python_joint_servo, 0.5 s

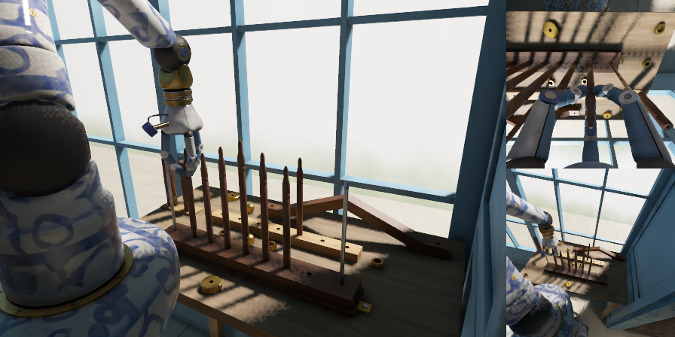R joints -65 25 -55 124 29 44 -69, 411 113 213, 2 0 -100, 49 87 1, 10, tips 0 -13 145, 11 7 146, -11 6 146. Torso joints 571. Base. Camera -124 -413 473, 79 51 -34, 53 -85 -4
arm.servo_j([-1.135, 0.429, -0.959, 2.160, 0.505, 0.773, -1.206])
arm.gripper.move(0.010)
arm.move_thumb(0.000, -0.013, 0.145)
arm.move_index(0.011, 0.007, 0.146)
arm.move_middle(-0.011, 0.006, 0.146)
torso.move(0.571)
base.move(0.000, 0.000, 0.000)

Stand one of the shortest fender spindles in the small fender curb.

arm.servo_j([-1.122, 0.432, -0.940, 2.179, 0.527, 0.734, -1.224])
arm.gripper.move(0.000)
arm.move_thumb(0.000, -0.007, 0.142)
arm.move_index(-0.001, 0.002, 0.139)
arm.move_middle(0.001, 0.000, 0.139)
